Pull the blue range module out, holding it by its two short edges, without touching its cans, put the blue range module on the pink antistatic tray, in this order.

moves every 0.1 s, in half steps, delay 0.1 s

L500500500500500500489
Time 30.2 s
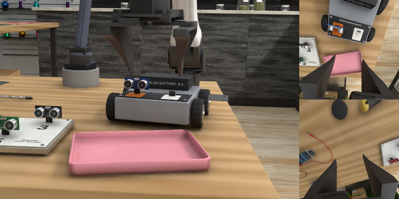C512 R360523439501600501597499477075 L503525405499600501597501477075

L491504505490500504500
L478508512476498509500
L470502530461498514500
L466484545447498519500
L464468549437498520500
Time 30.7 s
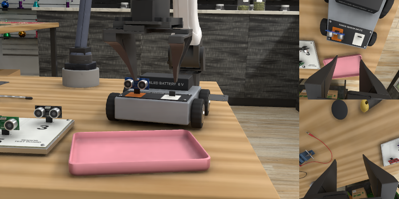C512 R360523439501600501597499477075 L502528410498600497597501477064

L468466548433496518500
L471480546437494517500
L471496546441496516500
L476508539453498514500
L483512529468500510500
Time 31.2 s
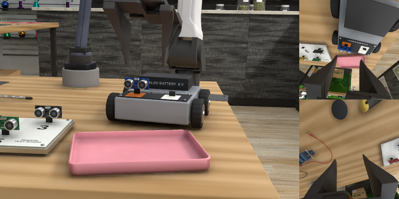C512 R360523439501600501597499477075 L498524425487592464597504475064

L491508511
hold
hold
hold
L496504493496498501494
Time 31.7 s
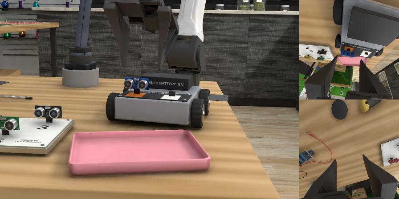C512 R360523439501600501597499477075 L497525428484588456596505474064

L493516487494500500500
L490532480493502501500
L488546478493502498500
L489554483497504497500
L492548488499504496500
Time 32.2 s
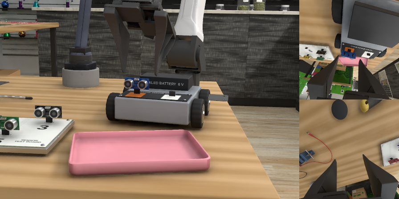C512 R360523439501600501597499477075 L496529427483587454596505473058

L496536496500504494500
L499524496
L500516497
L500512497500502497500
hold
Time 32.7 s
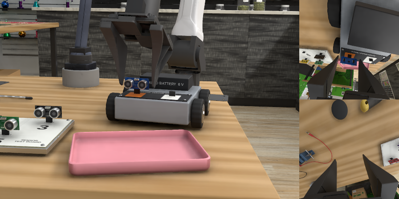C512 R360523439501600501597499477075 L495533426484588455596503472058

hold
L501510499500502497497
hold
L501508499500502497497
hold
L501508499500502497497
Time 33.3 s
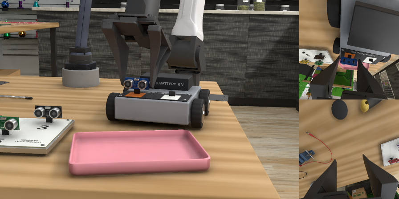C512 R360523439501600501597499477075 L495534426484588455596503472052

hold
L501508499500502497497
hold
L501508499500502497497
hold
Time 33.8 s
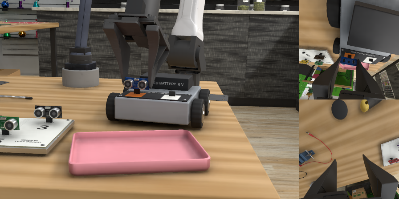C512 R360523439501600501597499477075 L495534426484588455596503472046

L501508499500502497497
hold
L503506500
L503496503500502497497
L505484506501500499500
L505472506
L505464509
L505454512
L505446512
L504442507499500499500
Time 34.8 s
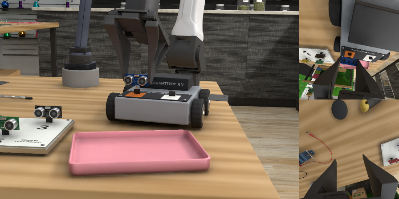C512 R360523439501600501597499477075 L495531426484588456596503472044

L500444500497500500500
L500456497
hold
hold
hold
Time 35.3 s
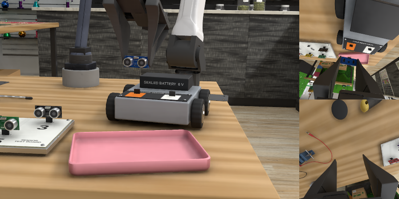C512 R360523439501600501597499477075 L495524426483587454596503472044

L504484483511502498500
L505478458521504497500
L507474425534502496500
L513480401540500493500
L517496400547500492500
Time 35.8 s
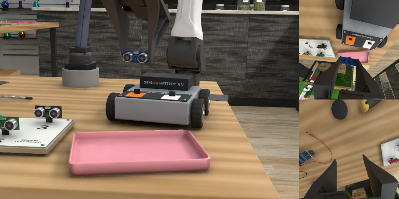C512 R360523439501600501597499477075 L495520418486591462596504474044

L519512406550498489500
L521532410553498489500
L520556416553496489500
L517586427550496489500
L515612443549496491500
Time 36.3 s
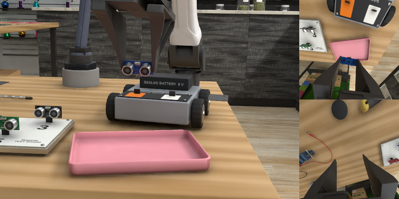C512 R360523439501600501597499477075 L497523393492598482598504478044

L510618466543494490500
L505612482534494493500
L503594494521496497500
L502574496
L503552497
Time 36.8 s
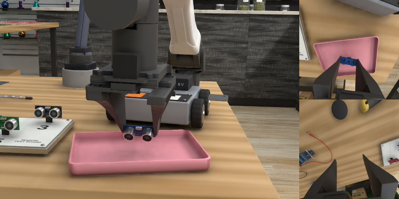C512 R360523439501600501597499477075 L498544386497600503598503482044

L503544503503496500500
hold
hold
hold
L503522503504498502519
hold
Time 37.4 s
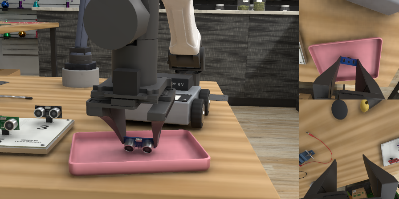C512 R360523439501600501597499477075 L498547386497600503598503482044

hold
hold
L501502501499498501500
L500470500491498502500
L500434503483498505500
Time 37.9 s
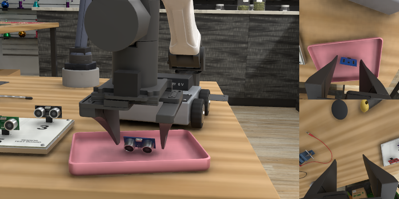C512 R360523439501600501597499477075 L498548386497600503598503482063

L500394506471498507500
L504362510461498511500
L508356520460498513500
L510386523468498510500
L509434519
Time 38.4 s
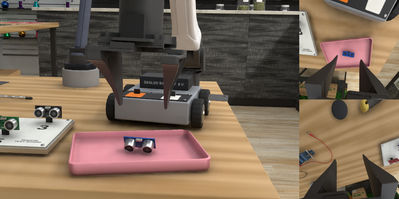C512 R360523439501600501597499477075 L499531389494599489598504481063

hold
L503500503499500501500
hold
L500502500
hold
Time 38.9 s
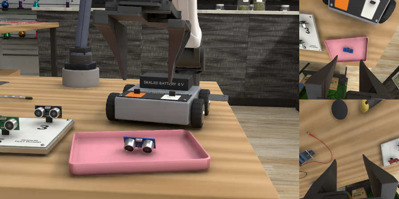C512 R360523439501600501597499477075 L500525391493598484598505482063

hold
hold
hold
hold
hold
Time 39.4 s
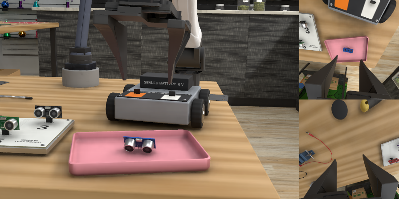C512 R360523439501600501597499477075 L500525391493598484598505482063

hold
hold
hold
hold
hold
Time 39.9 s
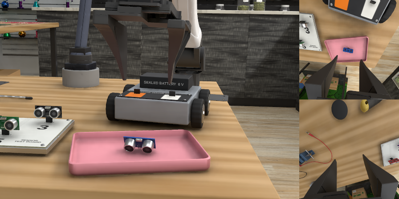C512 R360523439501600501597499477075 L500525391493598484598505482063

done
